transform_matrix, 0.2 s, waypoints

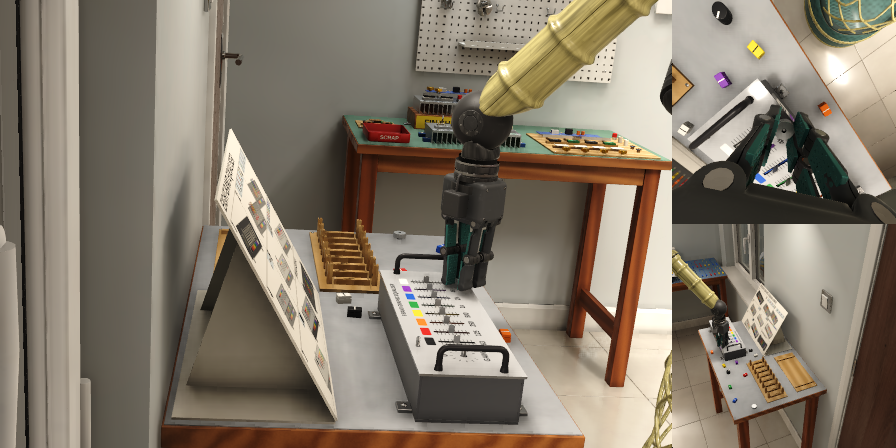R 522 -437 80, 1 0 -100, 32 95 1, 20. Camera 1751 52 517, -83 -48 -28, -52 85 7
matrix: -0.948 0.317 0.010 0.522 0.317 0.948 0.004 -0.437 -0.008 0.007 -1.000 0.080; gripper: 0.020

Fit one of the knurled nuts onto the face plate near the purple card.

matrix: -0.946 0.323 -0.005 0.517 0.323 0.946 -0.001 -0.439 0.005 -0.002 -1.000 0.079; gripper: 0.000
